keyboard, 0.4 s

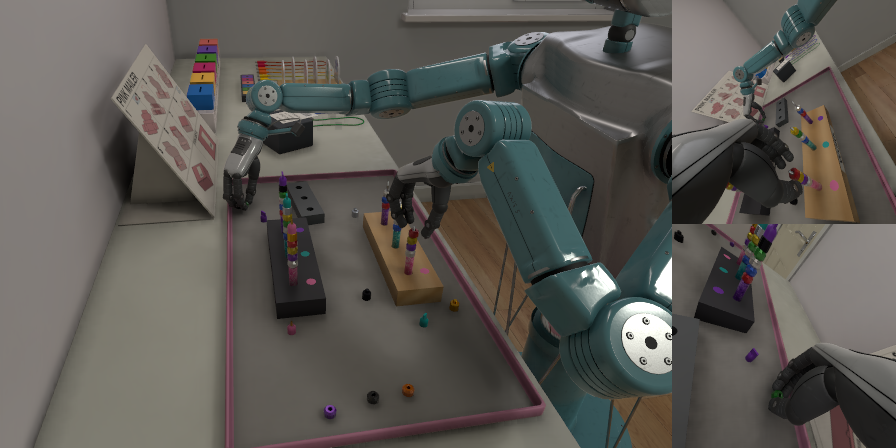R -181 526 909, 0 100 -1, -50 0 -87, 9, tips 15 35 124, 23 58 125, 6 59 125. L 138 410 651, -1 100 0, 64 1 -77, 27, tips 14 -26 124, 24 -68 125, 6 -68 125. Base. Camera 547, 1 54 84, 100 -3 0

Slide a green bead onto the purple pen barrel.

R> d1 r1 x9 L> a2 r47 s43 q5
